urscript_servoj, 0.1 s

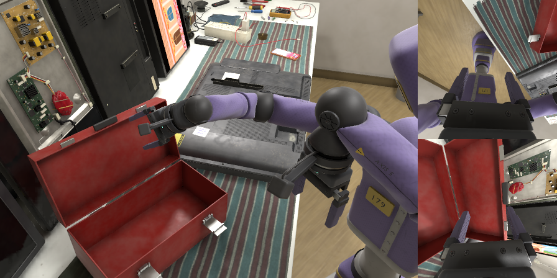R joints 75 66 -52 86 31 -80 -16, 467 -450 360, 58 -61 -55, 16 -57 81, 68. L joints 124 8 -75 71 114 -115 73, 328 -12 456, 0 0 -100, 0 -100 0, 68. Torso joints 405. Camera 668 237 890, -39 -68 -62, -87 49 1
servoj([1.3168, 1.1467, -0.9009, 1.5035, 0.5471, -1.4019, -0.2867]) # right
rq_move(1) # right
servoj([2.1558, 0.1364, -1.3154, 1.2394, 1.9954, -2.0141, 1.2699]) # left
rq_move(0) # left
set_torso([0.405])

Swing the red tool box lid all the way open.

servoj([1.3191, 1.1437, -0.9007, 1.5075, 0.5455, -1.4090, -0.2851]) # right
